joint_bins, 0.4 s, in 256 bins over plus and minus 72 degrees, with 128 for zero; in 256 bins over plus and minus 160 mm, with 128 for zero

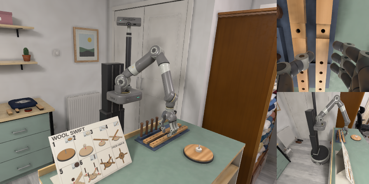R joints -33 43 -32 114 29 40 -37, 546 51 74, 0 0 -100, 100 1 0, 40, tips 0 -33 175, 30 30 178, 0 31 178, -30 31 178. Torso joints 851. Base. Camera 1265 -997 710, -69 68 -25, 70 72 4

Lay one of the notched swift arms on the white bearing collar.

131 133 133 127 133 122 127 68 128 128 128 128 128 128 128 128 128 128 128 128 128 128 128 128
